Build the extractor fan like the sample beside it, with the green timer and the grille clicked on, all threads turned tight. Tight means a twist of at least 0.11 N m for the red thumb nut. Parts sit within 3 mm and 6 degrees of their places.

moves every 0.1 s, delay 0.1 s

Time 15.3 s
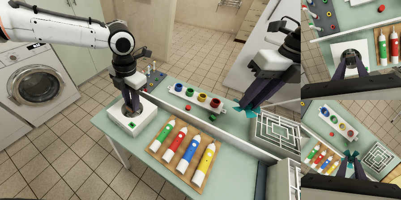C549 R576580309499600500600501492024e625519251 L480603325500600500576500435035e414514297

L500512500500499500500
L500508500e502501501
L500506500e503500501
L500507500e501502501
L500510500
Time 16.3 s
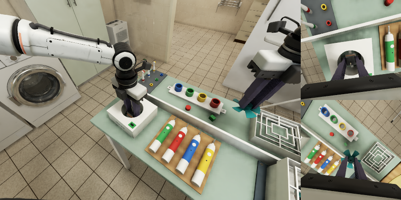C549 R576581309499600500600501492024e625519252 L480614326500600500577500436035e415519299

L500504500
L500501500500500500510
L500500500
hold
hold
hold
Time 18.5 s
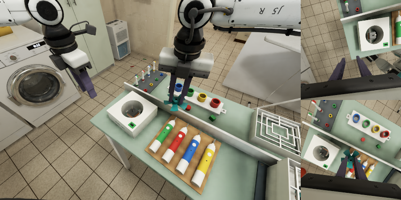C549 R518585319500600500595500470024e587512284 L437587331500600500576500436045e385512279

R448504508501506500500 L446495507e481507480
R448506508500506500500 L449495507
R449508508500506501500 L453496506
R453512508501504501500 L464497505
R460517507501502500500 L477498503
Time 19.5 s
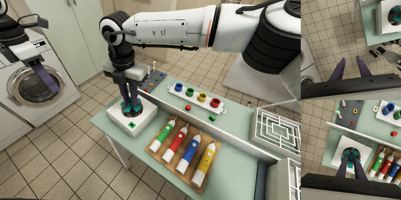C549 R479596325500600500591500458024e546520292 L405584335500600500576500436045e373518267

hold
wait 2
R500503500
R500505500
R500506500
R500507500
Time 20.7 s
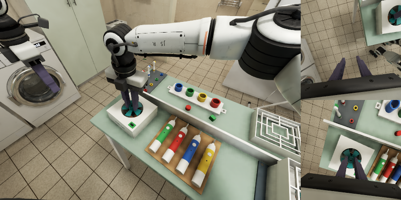C549 R480603325500600500591500458024e547523293 L405584335500600500576500436045e373518267

R500510500e498501500
R500505500
hold
hold
R500500500499500500516
hold
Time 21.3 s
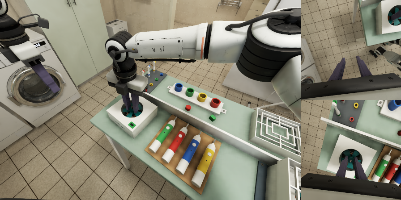C549 R480607325500600500591500458024e546524293 L405584335500600500577500436045e373518267

hold
hold
hold
hold
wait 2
R500488500
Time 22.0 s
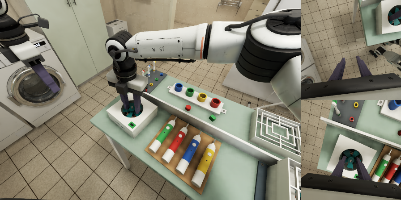C549 R480607325500600499591500458040e546525293 L405584335500600500577500436045e373518267

R502476500
R511469502
R522468504
R537476506500499500500
R547486508500497500500
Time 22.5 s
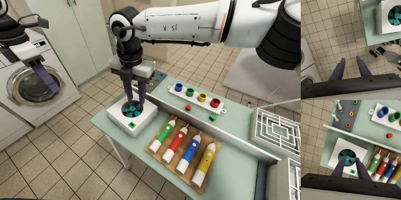C549 R486593326500600500591500458040e551518292 L405584335500600500576500436045e374518267

R552494509500497500500
R552498509500497500500
R552500509499496499500
R552501509499496499500e537498490
R552503509500497499500
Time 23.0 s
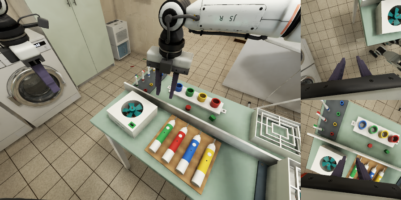C549 R515590331500600500593500464040e575516290 L405584335500600500577500436045e373518267

R551506509500497500500
R549515508499497500500
R543524508 L500500500
R528534505500499499500
R513539502
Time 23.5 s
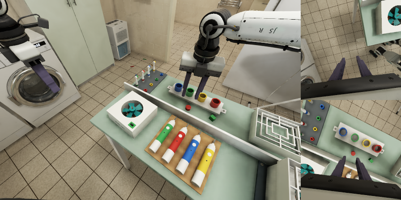C549 R541599335499600500595500469040e594520284 L405584335500600500576500436045e373518267

R504533501
R500523500
R499511500
R500503500
hold
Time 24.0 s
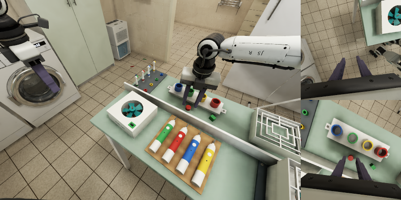C549 R543612335500600500595500469040e595527284 L405584335500600500577500436045e373518267

hold
R499507500
R499514499
R499516499
R500513500
R500508500
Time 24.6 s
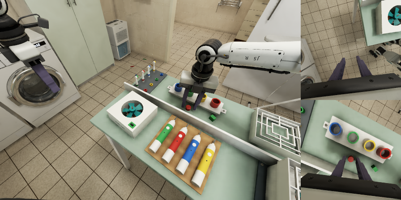C549 R542617335500600500595500469040e595530285 L405584335500600500577500436045e373518267

hold
hold
R501500500500501500460
hold
hold
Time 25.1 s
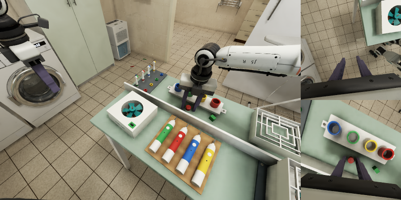C549 R543619335500600500595500468040e595531285 L405584335500600500576500436045e373518267

hold
hold
hold
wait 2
R500488500e500491499
R500475500e502485497
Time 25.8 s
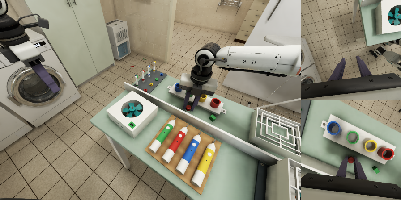C549 R543618335500600500595500468023e595531285 L405584335500600500577500436045e373518267

R500463500e502481496
R497456500
R486455498
R474460495500497500500
R462472493500485500500
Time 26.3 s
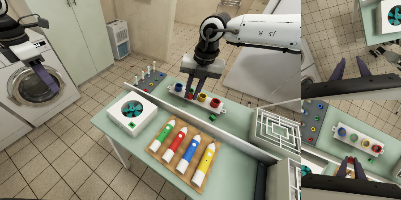C549 R539596335500600500595500469023e594521284 L405584335500600500577500436045e373518267

R453483492500473500500
R449492492500467500500
R448497491500465500500e463499512
R448500491500465500500e461499510
R448500491500466501500
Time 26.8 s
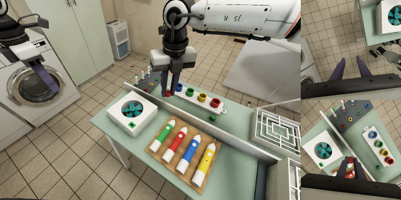C549 R512590330500600500597500523023e577517290 L405584335500600500577500436045e373518267

R447502491500466501500
R448504492501467501500
R453510492501476500500
R460514493500486500500
R474516496500493501500
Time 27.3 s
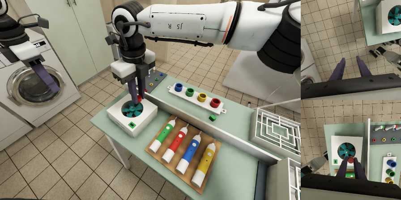C549 R485593326501600500570500571023e554521293 L405584335500600500577500436045e374518267

R489516499
R497510500
hold
R500500500
hold
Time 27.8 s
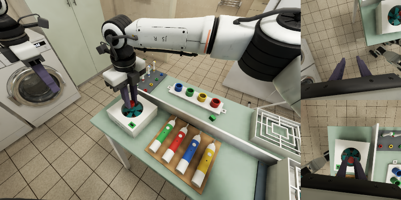C549 R479598325499600500568500574023e548525293 L405584335500600500576500436045e373518267

R501501500
R501503500
R500505500500500499500
R500506500
R500506500
R500506500
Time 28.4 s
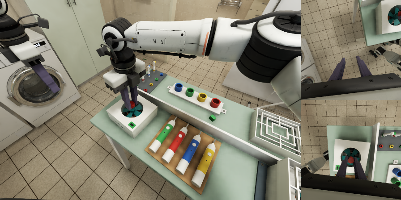C549 R480600325500600500568500574023e547525293 L405584335500600500577500436045e373518267

R500506500
R500506500
R500506500
R500504500
hold
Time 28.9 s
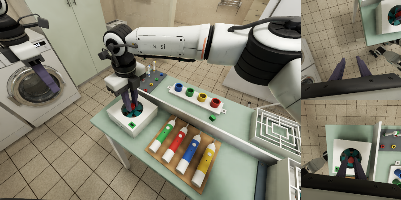C549 R480603325500600500568500574023e547527294 L405584335500600500577500436045e373518267

hold
R500504500500523500500
R500505500500545500500
R500505500500553500500e499495499
R500505500500554500500
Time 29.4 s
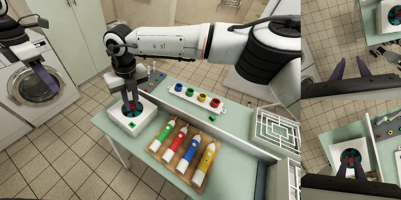C549 R480603325500600500592500538023e547527294 L405584335500600500577500436045e373518267

R500505500500554500500
R500505500500554500500
R500505500500554500500
R500505500500555500500
R500504500500555500500
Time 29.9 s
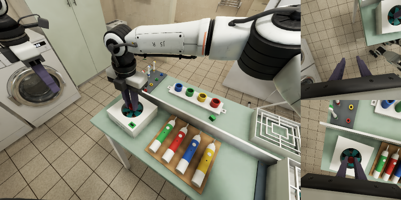C549 R479603325500600500581500441023e546524293 L405584335500600500577500436045e373518267

R500504500500554500500e498493498
R500504500500554500500e497492498
R500504500500554500500e497493498
R500504500500554500500
R500504500500554500500
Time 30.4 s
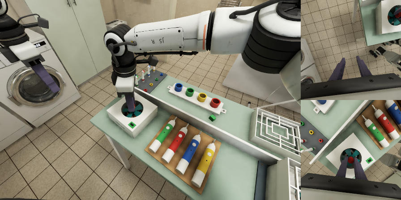C549 R479603325500600500492500400023e545519292 L405584335500600500577500436045e373518267

R500504500500554500500
R500504500500554500500
R500504500500554500500
R500504500500554500500
R500504500500554500500e494490496
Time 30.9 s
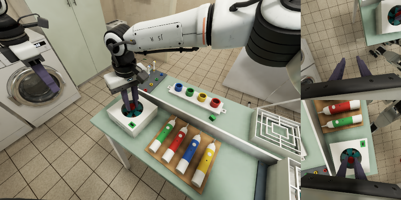C549 R479603325500600500411500455023e544516291 L405584335500600500577500436045e373518267

R500504500500554500500
R500504500500555500500
R500504500500555500500e498499499
R500504500500554500500e500501500
R500504500500554500500e500503501
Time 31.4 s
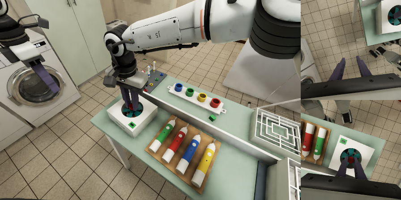C549 R480603325500600500415500553023e541512289 L405584335500600500576500436045e373518267

R500504500500554500500e498500500
R500504500500550500510e500502501
R500504500500531500500e501504502
R500504500500511500500e501504501
hold
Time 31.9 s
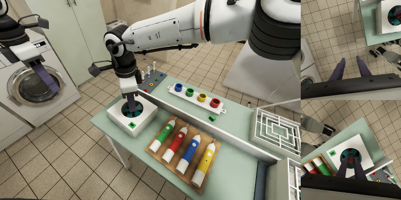C549 R480603325500600500478500597023e541512289 L405584335500600500577500436045e373518267

hold
hold
R500499499500497500500
R500499500500477500500
R500499500500456500500
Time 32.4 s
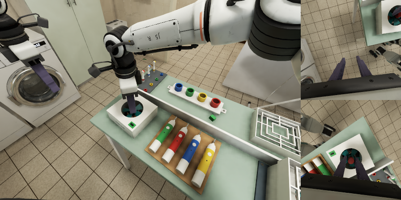C549 R480603325500600500472500596033e541512289 L405584335500600500577500436045e373518267

R500499500500448500500
R500500500500446500500
R500499501500446500500
R500499501500446500500
R500499500500445500500
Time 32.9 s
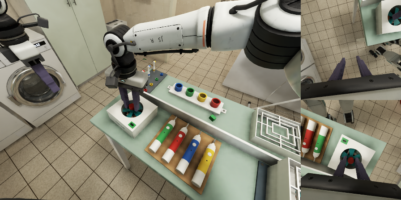C549 R480603325500600500404500528033e544517291 L405584335500600500576500436045e373518267

R500500499500445500500
R500499500500446500500
R500500500500446500500
R500500500500446500500
R500500500500446500500
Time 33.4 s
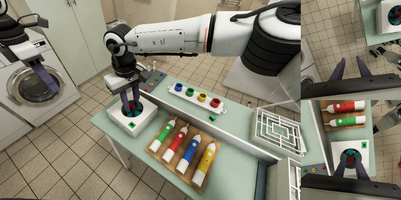C549 R480603325500600500427500431033e546521293 L405584335500600500577500436045e373518267

R500500500500446500500e501503501
R500500500500445500500
R500501500500445500500
R500501500500446500500
R500500501500446500500
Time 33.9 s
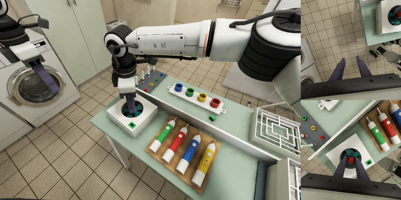C549 R480603325500600500523500403033e547524293 L405584335500600500577500436045e373518267

R500500500500446500500
R500500500500446500500
R500500500500445499500
R500500500500445499500
R500500499500446500500
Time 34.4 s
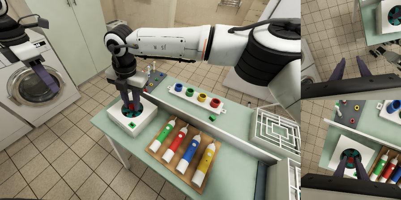C549 R480603325500600500595500470033e548528294 L405584335500600500577500436045e373518267

R500500500500446500500
R500500500500449500500
R500500500500468500500
hold
hold
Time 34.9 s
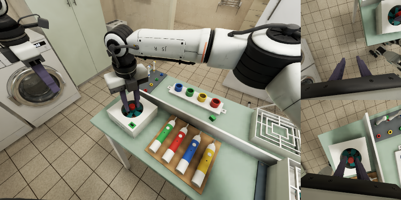C549 R480603325500600500588500548033e548530294 L405584335500600500577500436045e373518267

R500500500500500500467
hold
hold
hold
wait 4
R500501500500523500500
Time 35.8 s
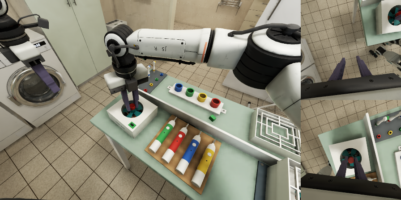C549 R480603325500600500588500548024e548530294 L405584335500600500577500436045e373518267

R500501500500547500500e499493499
R500502500500554500500
R500502500500554500500
R500502500500554500500
R500503500499555500500
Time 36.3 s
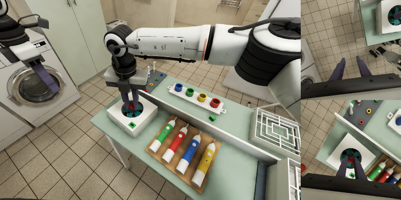C549 R480603325500600500597500474024e547527294 L405584335500600500577500436045e373518267

R500503500500555500500
R500504500500554500500
R500504500500554501500
R500504500500555501500
R500505500500555500500
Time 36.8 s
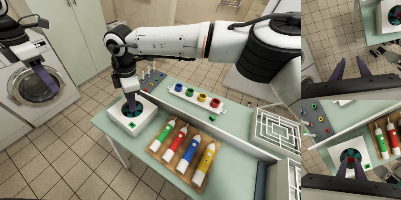C549 R480603325500600500526500404024e547525294 L405584335500600500577500436045e373518267

R500505500500554500500
R500505500500554500500e499493498
R500505500500554500500
R500505500500554500500
R500505500500555500500
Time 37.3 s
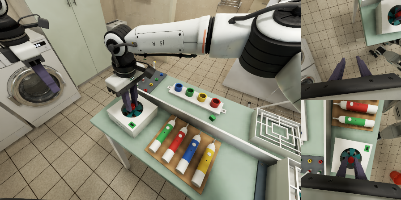C549 R479603325500600500430500428024e546522293 L405584335500600500577500436045e373518267

R500505500500555500500
R500505499500554500500
R500505499500554500500
R500504499500554500500
R500504500500554500500
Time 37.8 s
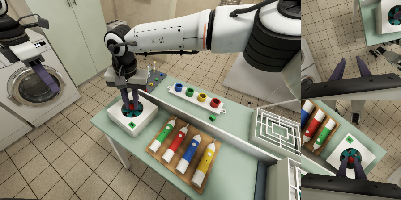C549 R480603325500600500403500524024e545518292 L405584335500600500577500436045e373518267

R500504500500555500500
R500504500500555500500e493490496
R500504500500550500510
R500504500500531500500
R500504500500511500500
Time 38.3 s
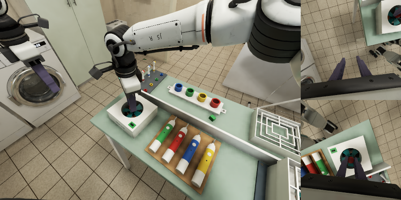C549 R480603325500600500469500595024e542513290 L405584335500600500577500436045e373518267

hold
hold
hold
hold
hold
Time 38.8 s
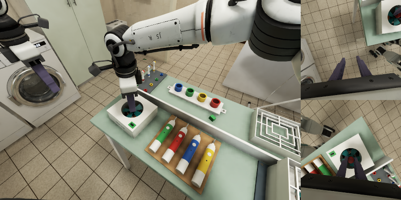C549 R480603325500600500479500598024e542513290 L405584335500600500576500436045e373518267

hold
hold
R500500499500496500500
R500500500500477500500
R500499500500456500500
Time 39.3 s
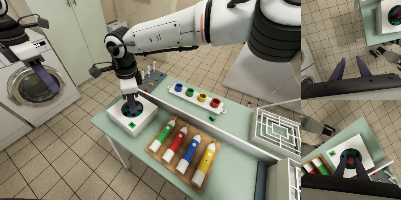C549 R480604325500600500472500596034e542513290 L405584335500600500577500436045e373518267

R500499500500447500500
R500499500500446500500
R500499500500446500500
R500499500500446500500
R500499500500446500500
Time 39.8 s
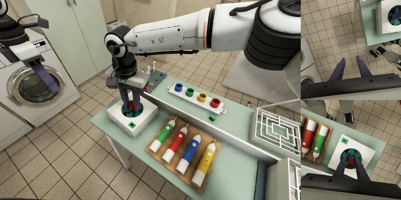C549 R480603325500600500404500528034e545518292 L405584335500600500577500436045e373518267

R500499501500445500500
R500500500500445500500
R500500499500446500500
R500500500500446500500
R500500500500445501500
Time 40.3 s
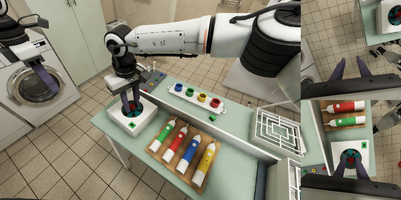C549 R480603325500600500427500432034e546522293 L405584335500600500577500436045e373518267

R500500500500446501500
R500500500500446500500
R500500500500445500500
R500500500500445500500e501502500
R500500500500446500500
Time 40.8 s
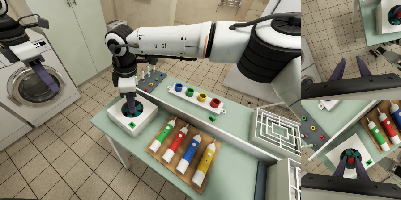C549 R480603325500600500523500403034e548526294 L405584335500600500577500436045e374518267

R499500500500446500500
R500501500500446500500
R500501500501446500500
R500500500500445500500
R500500500500445500500
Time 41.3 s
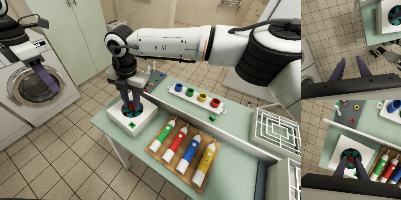C549 R480603325500600500595500470034e548528294 L405584335500600500577500436045e373518267

R500500500500446500500
R500500500500450500500
R500500500500469500500
R500500499500489500500
hold
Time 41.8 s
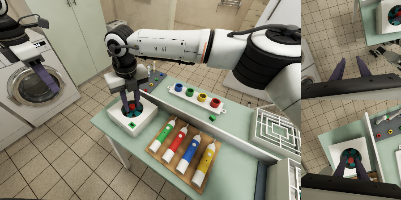C549 R480603325500600500588500547034e548530294 L405584335500600500577500436045e373518267

R500500500500500500466
hold
hold
hold
hold
hold
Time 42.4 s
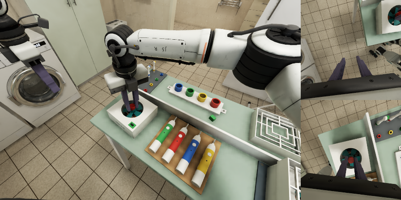C549 R480603325500600500588500548023e548530294 L405584335500600500577500436045e373518267

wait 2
R500501500500523499500
R500501500500546499500
R500501500500554500500
R501502500500555500500e501493499
R501502500500555500500
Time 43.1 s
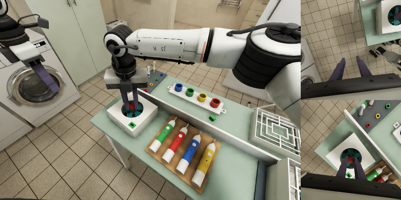C549 R480603325500600500600500494023e548529294 L405584335500600500577500436045e373518267

R501503500500554499500
R501503500500554499500
R501503500500555500500
R501504500500555500500
R501504500499554500500
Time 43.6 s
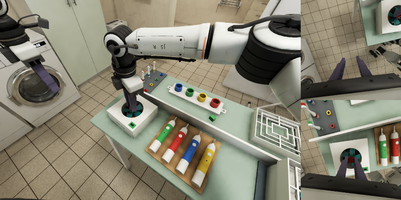C549 R479603325500600500545500411023e547526294 L405584335500600500576500436045e373518267

R501504500499554500500
R501505499500555499500
R501505499500555499500
R501504499499554500500e497494499
R501504499499554500500
